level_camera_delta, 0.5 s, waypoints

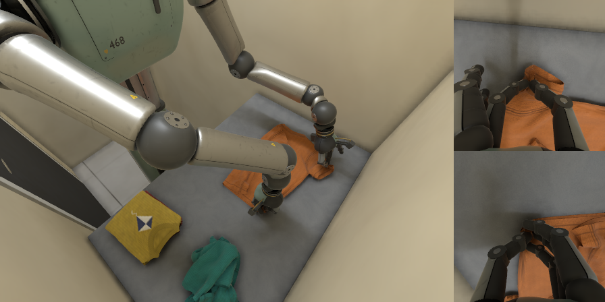R 125 755 279, 0 100 0, -75 0 66, 0, tips 0 -4 145, 23 -2 144, 0 13 148, -23 -2 144. L 384 737 453, 30 92 -26, -66 0 -75, 0, tips 0 8 146, 23 -81 144, 0 -8 148, -23 -80 145. Base. Camera 785, -1 82 57, 100 2 0

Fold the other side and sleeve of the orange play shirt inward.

R493488506494500495500t500513493i500499500m500486495r500498499 L476468521494500493501t500492497i500501500m500513495r500501500 B500500500
